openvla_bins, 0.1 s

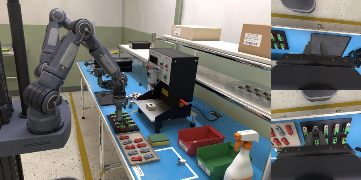R -93 152 1211, -5 94 34, -34 -33 88, 21. L -241 -40 1469, -4 94 34, -34 -33 88, 30. Base. Camera 622, 5 -94 -34

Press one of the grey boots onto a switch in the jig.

128 128 128 128 128 128 0 128 128 128 128 128 128 70 128 128 128
